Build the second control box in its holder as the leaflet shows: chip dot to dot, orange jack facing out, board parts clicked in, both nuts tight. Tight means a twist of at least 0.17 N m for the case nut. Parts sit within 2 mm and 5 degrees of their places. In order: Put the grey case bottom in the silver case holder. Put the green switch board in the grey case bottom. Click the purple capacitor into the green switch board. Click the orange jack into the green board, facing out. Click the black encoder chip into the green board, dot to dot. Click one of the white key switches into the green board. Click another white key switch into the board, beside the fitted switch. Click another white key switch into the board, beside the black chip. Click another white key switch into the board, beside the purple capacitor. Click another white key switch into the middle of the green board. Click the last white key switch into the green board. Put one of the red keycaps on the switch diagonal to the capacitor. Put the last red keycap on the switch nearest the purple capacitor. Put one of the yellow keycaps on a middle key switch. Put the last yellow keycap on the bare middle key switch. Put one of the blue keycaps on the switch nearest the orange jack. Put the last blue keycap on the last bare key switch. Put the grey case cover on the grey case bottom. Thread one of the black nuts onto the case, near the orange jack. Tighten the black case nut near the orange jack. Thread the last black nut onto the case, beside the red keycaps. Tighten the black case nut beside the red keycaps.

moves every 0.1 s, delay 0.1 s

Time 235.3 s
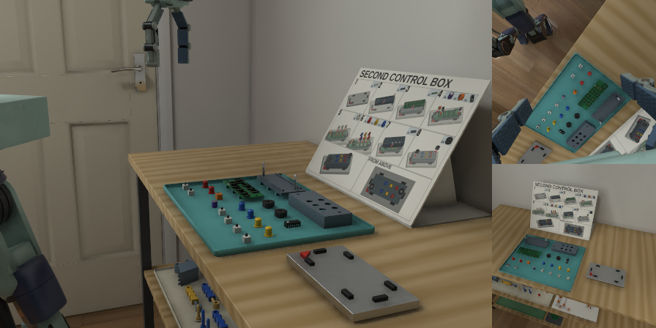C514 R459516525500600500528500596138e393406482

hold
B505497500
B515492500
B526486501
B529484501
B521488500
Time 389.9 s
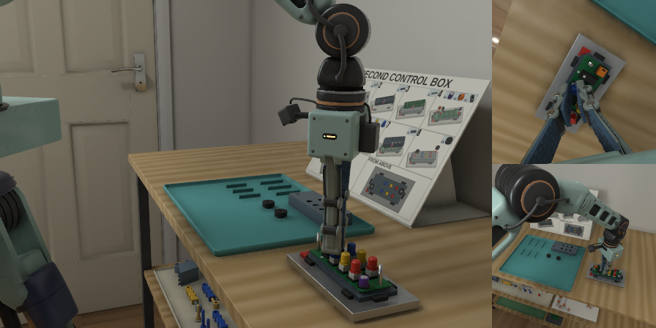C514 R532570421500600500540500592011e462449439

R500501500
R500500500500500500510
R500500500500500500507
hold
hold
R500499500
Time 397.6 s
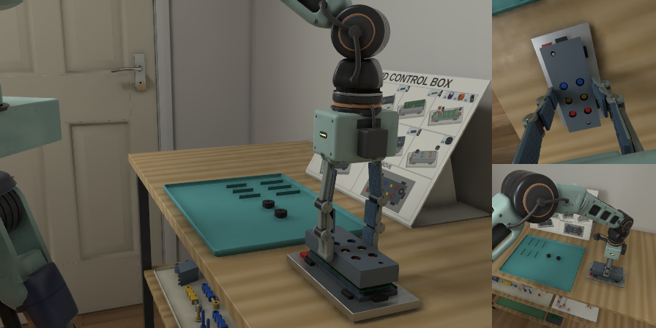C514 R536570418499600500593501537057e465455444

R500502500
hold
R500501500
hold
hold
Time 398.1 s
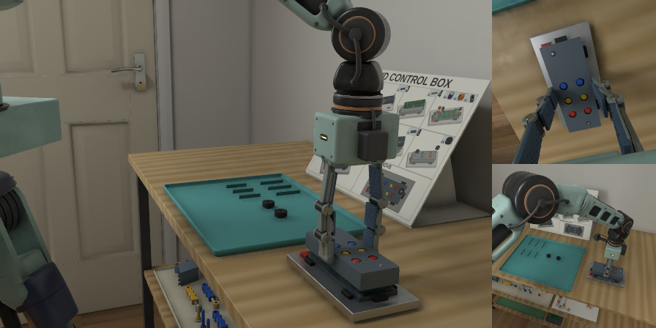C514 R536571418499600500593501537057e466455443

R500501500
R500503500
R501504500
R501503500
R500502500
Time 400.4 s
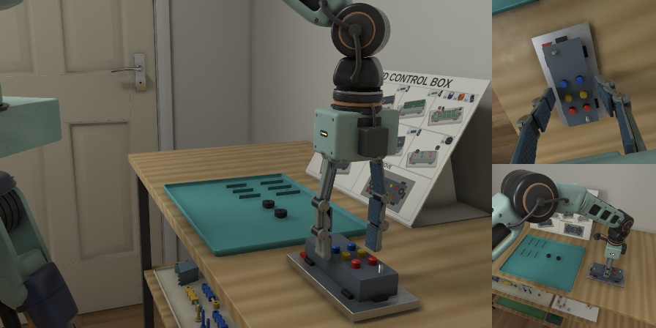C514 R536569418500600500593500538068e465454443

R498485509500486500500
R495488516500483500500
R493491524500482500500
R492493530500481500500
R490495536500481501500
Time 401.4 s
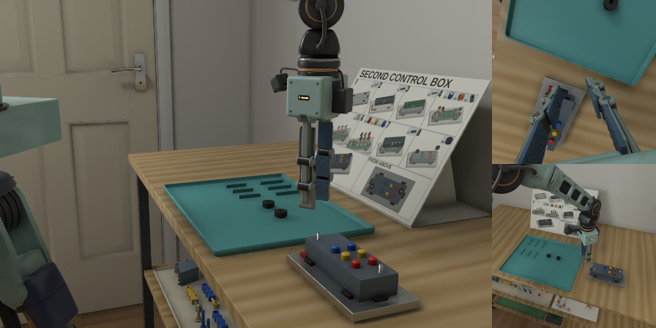C514 R527561449500600499550501586042e457439455

R488505545501482500500
R488506544501481500500
R488508541500481500500
R490509537500482501500
R491510531500482501500
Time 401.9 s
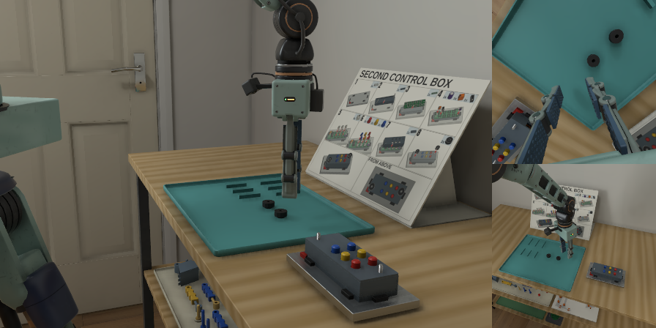C514 R520564473500600499517501599042e454436464

R493511525500481500500
R495511519501482500500
R497510512501485500500
R499509505500490500500
R499508502500494500500
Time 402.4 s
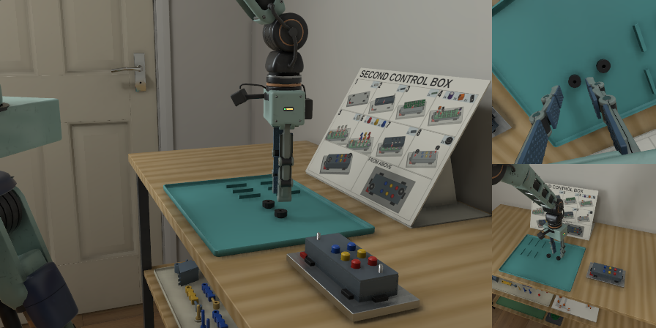C514 R517570484500600500486500599042e455438467

hold
hold
R500500499
hold
R500501500
R500506500
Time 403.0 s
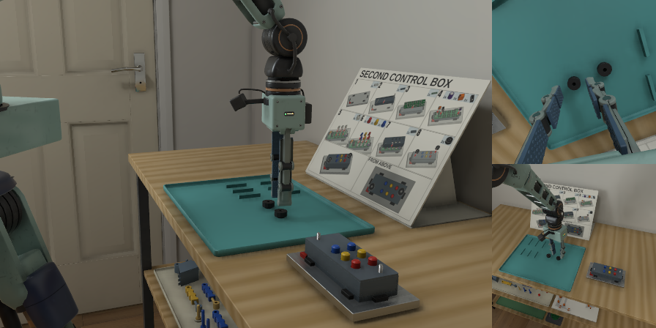C514 R516572484500600500482500598042e456439467

R500512500
R500513500
R500510500
R500507500
R500504500
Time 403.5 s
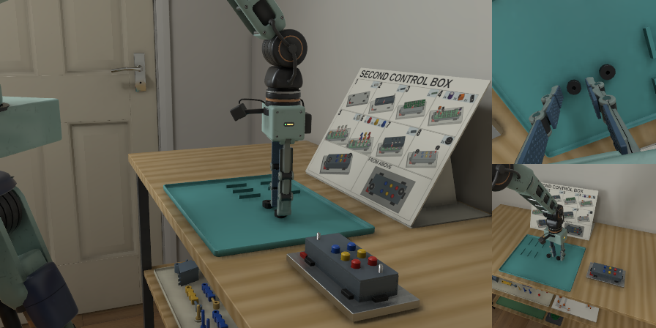C514 R516577484500600500482500598042e458442467

R500502500
hold
R500500500500500500460
R500500500500500500460
R500500500500500500460
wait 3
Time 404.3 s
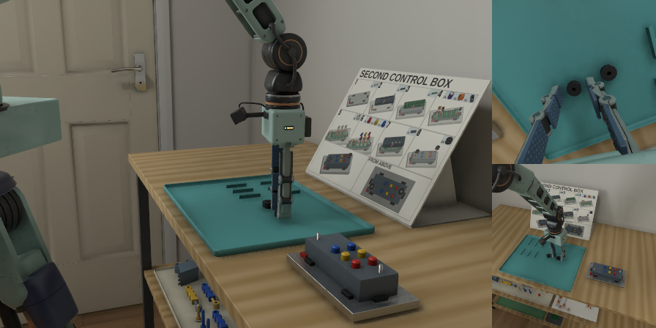C514 R516578484500600500482500598042e459443467

R500500500500500500463
hold
hold
hold
R500496499500499500500
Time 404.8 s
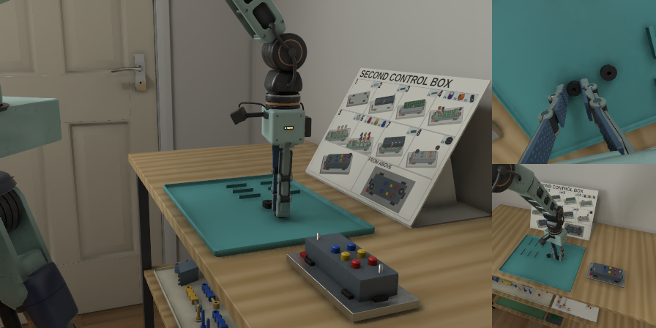C514 R516578484500600500482500598024e459443467

R500489497500496500500
R501483490500493500500
R504479480500491500500
R506479469500491501500
R508479461500490501500
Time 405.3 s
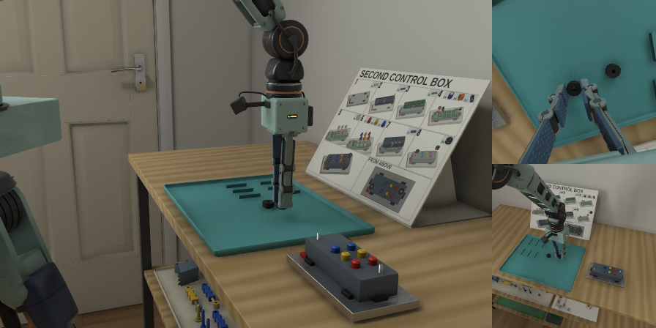C514 R517571479501600500473501596023e456439463

R509482455500490500500
R509484452500490500500
R509487452500490500500
R509490451500491500500
R509494454500491500500
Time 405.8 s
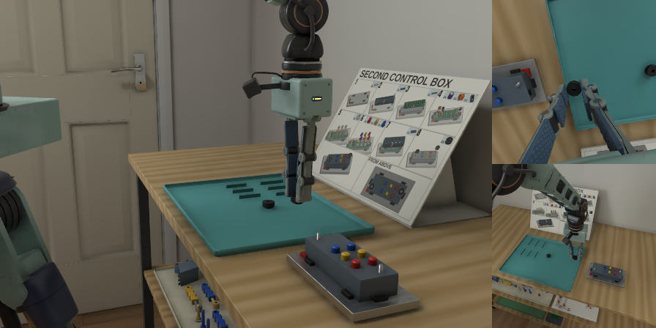C514 R523562455500600500455500589023e454436448

R508497457500490500500
R507501463500490500500
R505505472500490500500
R504508482499491499500
R502510492499494499500
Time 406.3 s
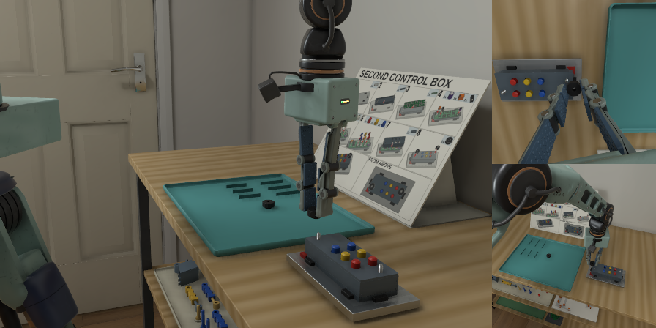C514 R527561434500600501440499580023e455440436

R500508498
hold
hold
hold
R500502500
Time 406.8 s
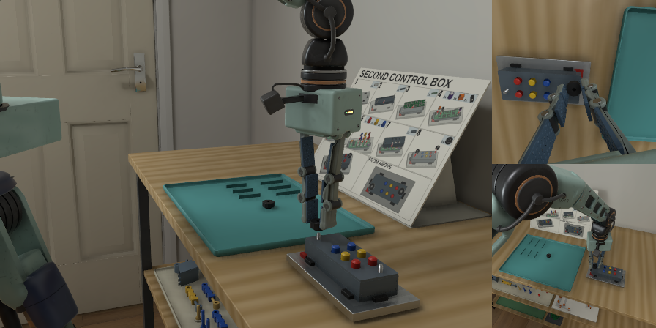C514 R528564432500600500435501576023e456442434

R500504500
R500504500
R500503500
R500503500
R500504500
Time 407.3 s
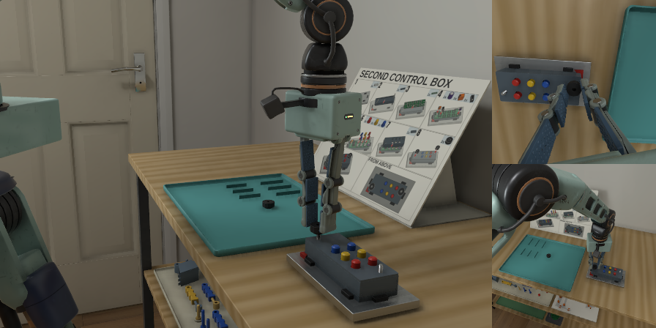C514 R527566432500600500436500576023e456443434

R500504500
R500503500
R500503500
hold
hold
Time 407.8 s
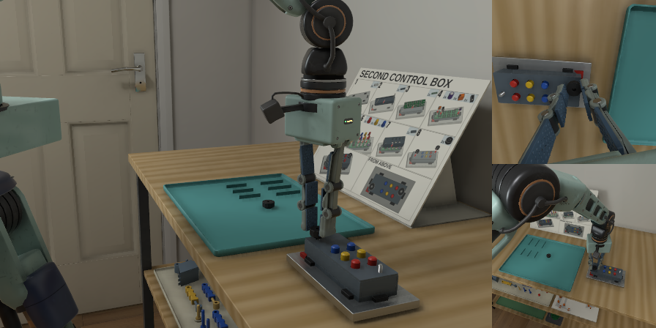C514 R527567432500600500436500576023e457443434

R500502500500521500500
R500502500500542500500
R500502500500549500500
R500502500500551500500
R500502500500551500500
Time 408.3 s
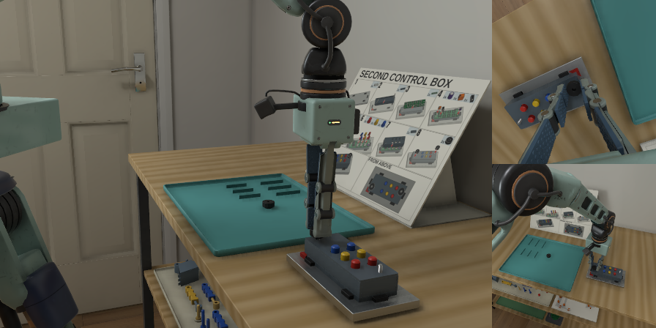C514 R527567432500600500489500599024e458443439

R500502500500550500500
R500502500500551500500
R500502500500552500500
R500502500500551500500
R500502500500552500500
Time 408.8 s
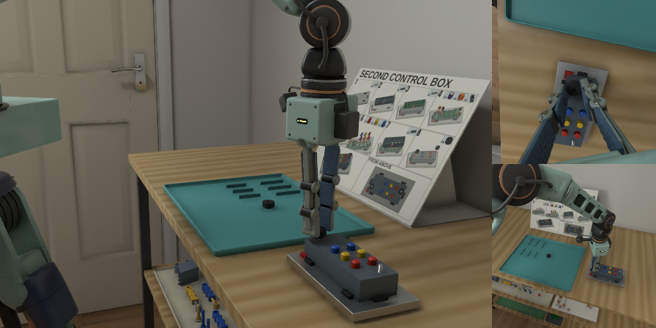C514 R527567432500600500574500567023e459443447

R500502500500551500500
R500502500500551500500
R500502500500550500500
R500502500500550500500
R500502500500551500500
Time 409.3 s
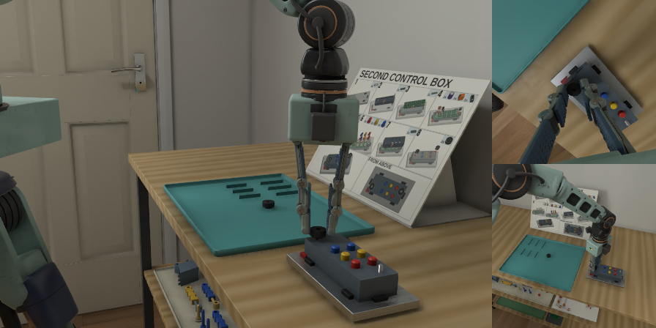C514 R527567432500600500598500479023e461445456

R500502500500551500500
R500502500500552500500
R500502500500551500500
R500502500500551500500
R500502500500552501500
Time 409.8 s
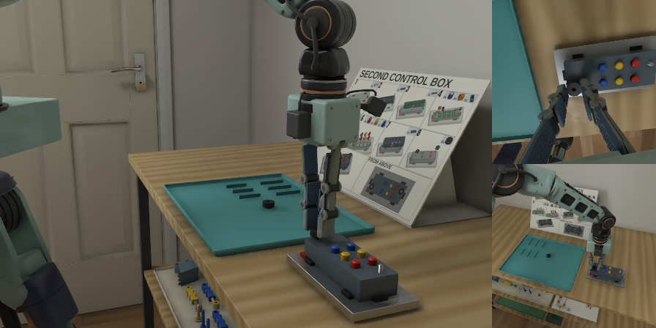C514 R527567432500600501540500408023e462448464

R500502500500552501500
R500502500500547500500
R500501501500529500500
R500500501500510501510
hold
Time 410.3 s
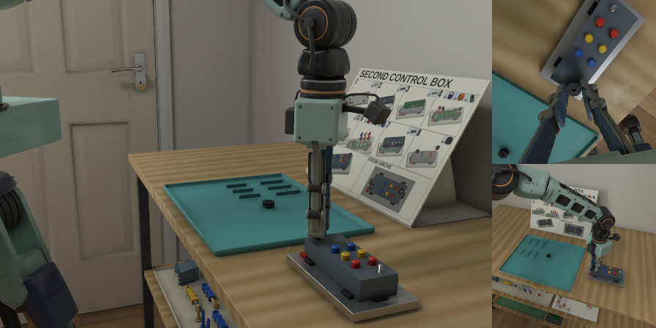C514 R527567432500600500467500405023e463451470

hold
hold
R500500499500497500500
R500500499500478499500
R500500500500458499500
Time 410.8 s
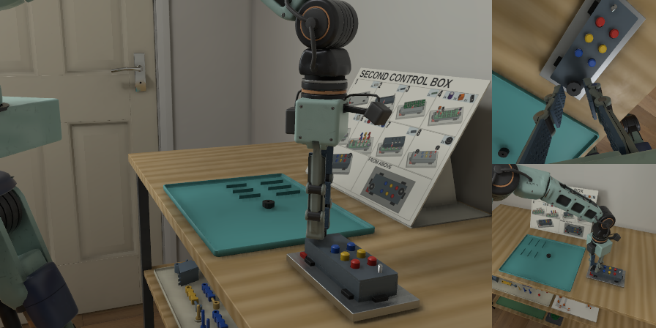C514 R527567432500600500473500404034e463452470

R500500501500448500500
R501500500500447500500e499495489
R501501500500446500500
R500501500500447500500
R500500500500447500500
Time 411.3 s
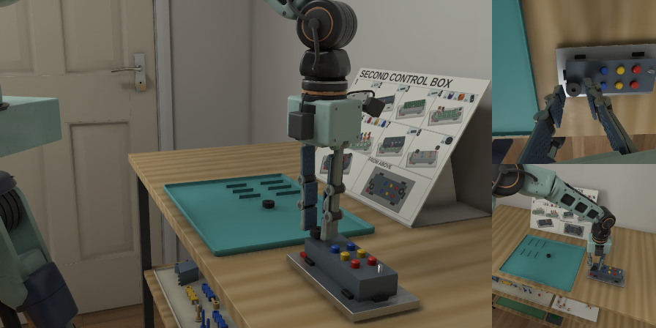C514 R527568432500600500564500423034e462448464

R500500500500447500500
R500501501500447500500
R500501500500448500500
R500501500500448500500
R499501500501447500500
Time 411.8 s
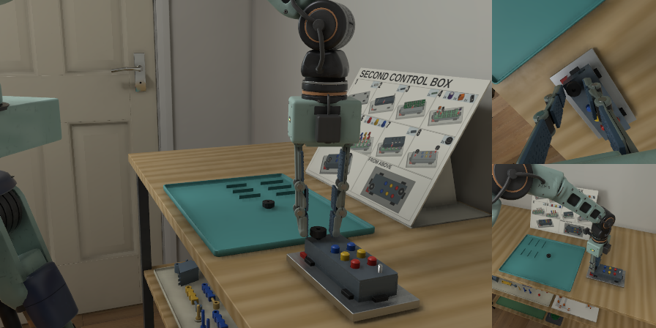C514 R528568432500600499599500513034e461445456

R499500500501447500500
R500500500500447500500
R500500500500447500500
R500501500500447500500
R500501499500447500500
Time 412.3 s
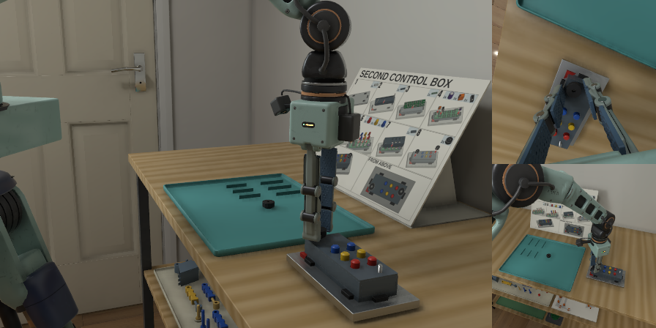C514 R527568432500600500542500591034e460444446

R500501500500448500500
R500501500500446500500
R500501500500447500500
R500501500500447500500
R500500500500447500500
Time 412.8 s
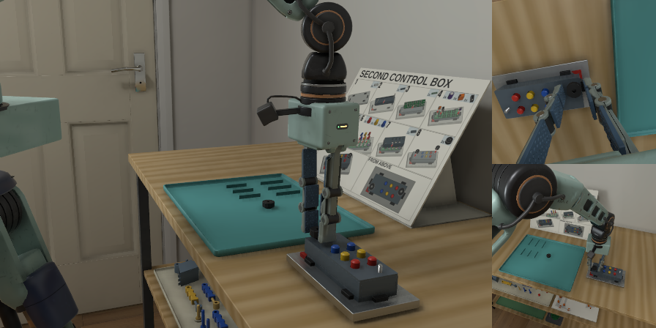C514 R528569432500600500446501584034e458444437

R500500500500447500500
R500501500500448500500
R500501500500446500500
R500501500500446500500
R500501500500447500500
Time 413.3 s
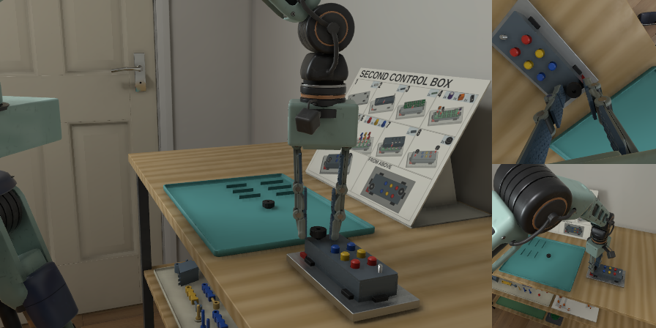C514 R528569432501600500400501499034e456446428

R500501500500451500500
R500503500500470500500
R500504500500489500500
hold
hold
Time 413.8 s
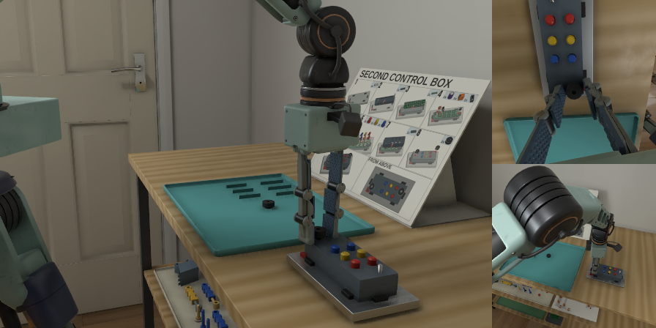C514 R528570432501600500417501445034e456449422

R500498500
R501495500500501500490
R501495500500501500467
hold
hold
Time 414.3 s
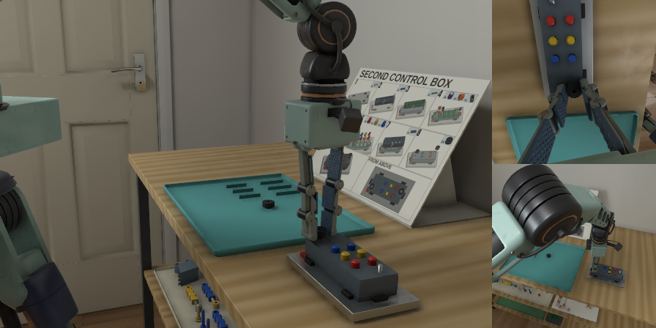C514 R528568432501600500416500446024e455448422

hold
hold
R500499500500504500500
R500500500500522500500
R500501500500542500500
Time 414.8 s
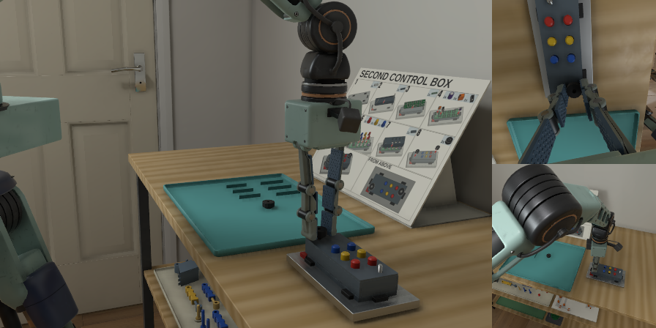C514 R528568432500600500413500451024e455448422

R499501500500550500500
R499501500500553500500
R500500500500553500500
R500501500500553500500
R500501500500552500500
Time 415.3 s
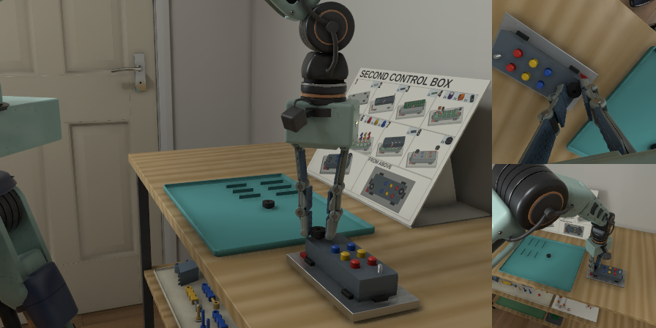C514 R528568432500600500410500543024e457445430

R500501500500552500500
R500501500500553500500
R500501500500552500500
R500501500500552500500
R500501500500553500500
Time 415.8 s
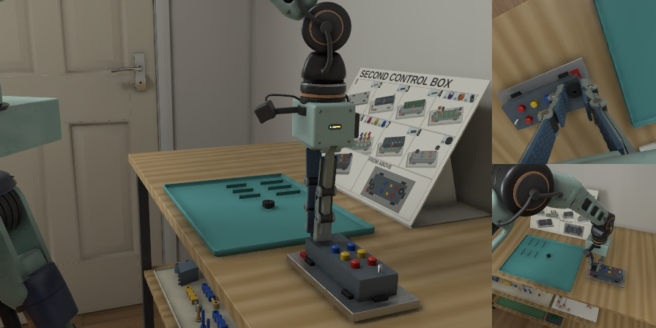C514 R527569432500600500487500599024e458444439

R500501500500552500500
R500501500500552500500
R500501500500552500500
R500501500500553500500
R500501500500552500500
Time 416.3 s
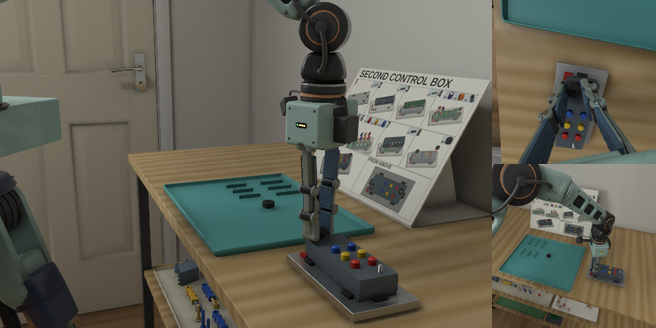C514 R527569432500600500575500566024e460444448

R500501499500553500500
R500501499500553500500
R500501500500552500500
R500501500500553500500
R500501500500552500500
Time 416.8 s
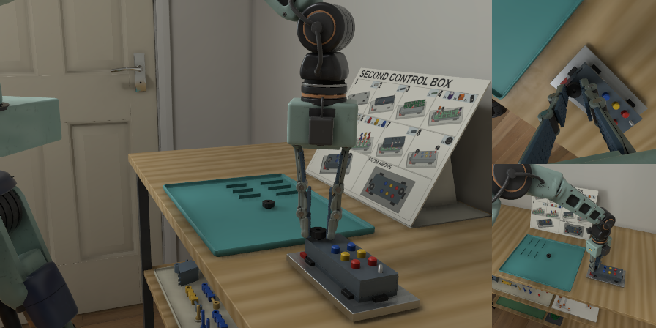C514 R527569432500600500596500472024e462446457

R500501500500552500500
R500501500500552500500
R500501500500552500500
R500501500500552500500
R500501500500553501500
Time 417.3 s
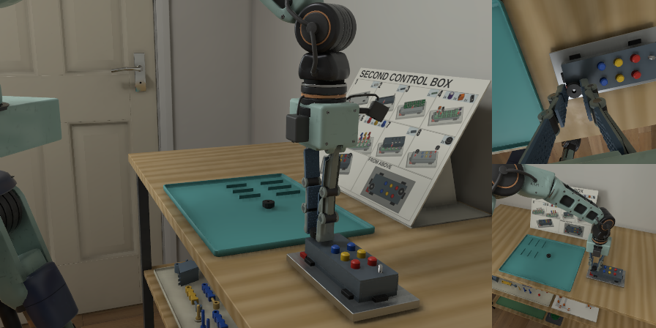C514 R528569432500600500530500405024e463449465

R500501500500549501500
R500500500500529500500
R500500500500510500510
R500500500500502500500
hold
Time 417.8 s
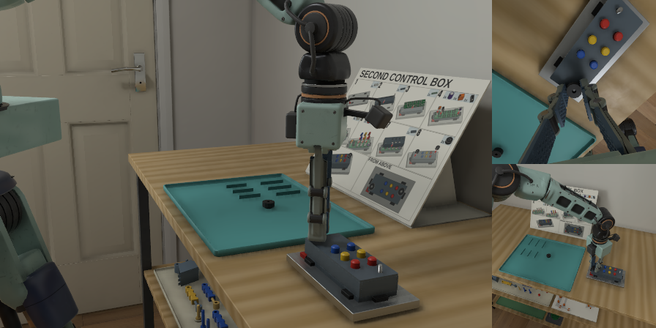C514 R528569432500600500473500404026e464452471

R500499500
R500499500500496500500
R500500500500477500500
R500500500500457500500
R500500500500448500500
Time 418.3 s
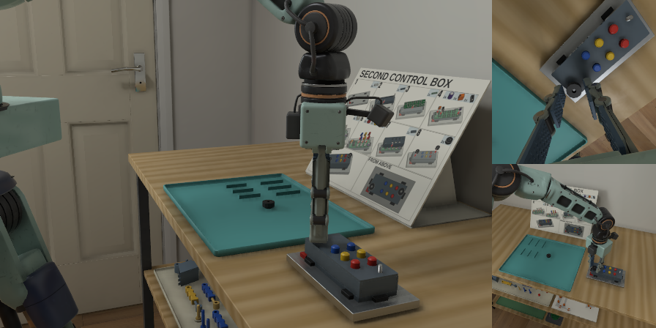C514 R528569432500600500497500400034e463452469

R500500500500448500500
R500500501500447500500
R500500500500446500500
R500500500500447500500
R500500500500447500500
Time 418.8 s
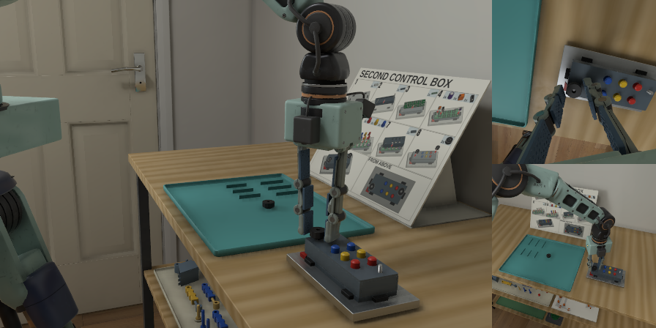C514 R528569432500600500582500443034e462447461

R500500500500447500500
R500499500500446500500
R500499500500447500500
R500500500500448500500
R499501500500447501500
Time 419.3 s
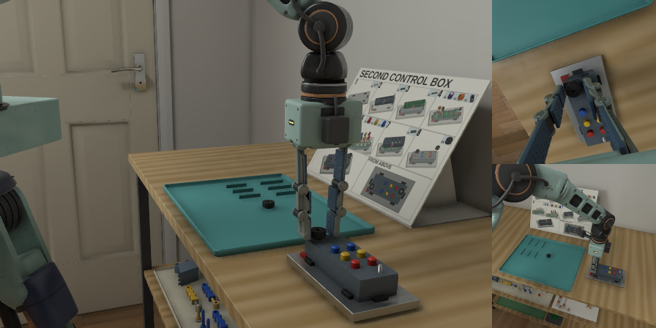C514 R528568432500600499592500540034e461444452

R499500500500447501500
R500500500501447500500
R500500500501448500500
R500500500500447500500
R500500500500447500500
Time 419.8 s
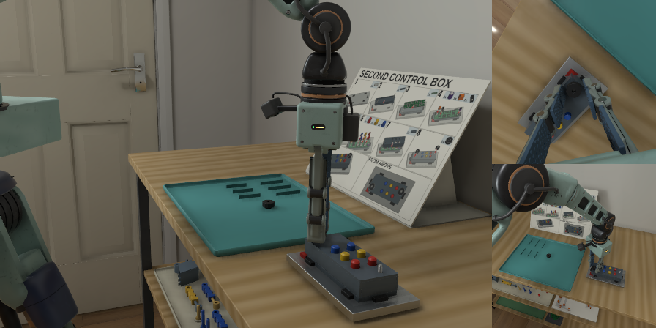C514 R527569432500600500515500599034e459444443

R500500500500447500500
R500500499500448500500
R500500500500447500500
R500500500500447500500
R500500500500446500500
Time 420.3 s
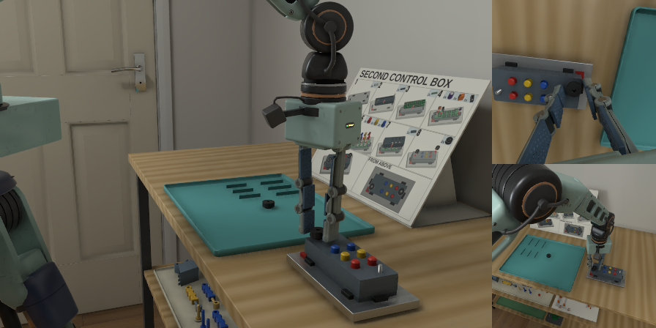C514 R528568432500600500425500566034e458444434

R500500500500446500500
R500501500500447500500
R500501500500447500500
R500500500500447500500
R500500500500451500500
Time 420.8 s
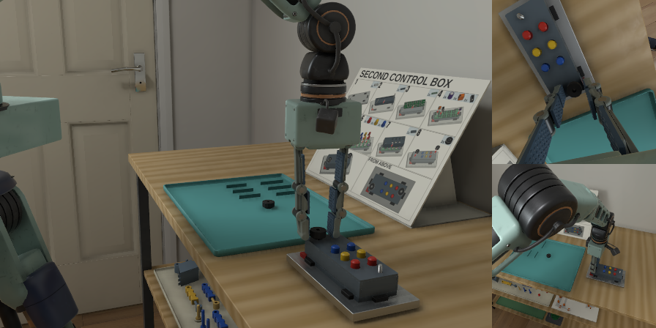C514 R528568432501600500405500470034e456447424

R500500500500470500500
hold
R501500501501499500500
hold
R500500500500500500500
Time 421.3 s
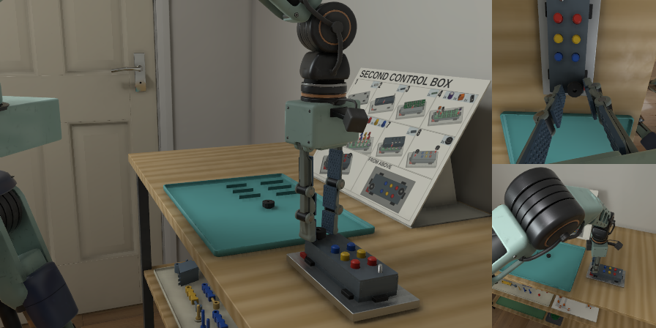C514 R528568432501600501422501438034e455449420

hold
hold
R500500499500501500467
hold
R500500500500500500500
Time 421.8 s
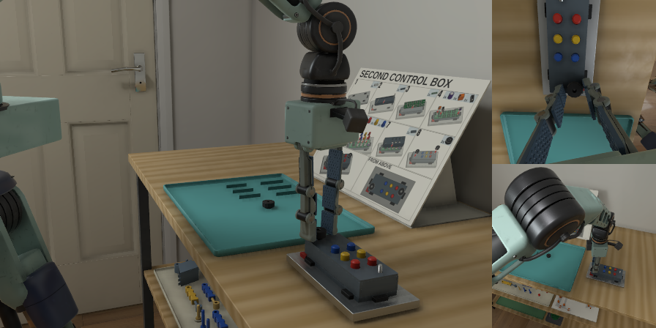C514 R528568432501600500421501438027e455449420

hold
hold
hold
R500500500500504500500
R500501500500522500500
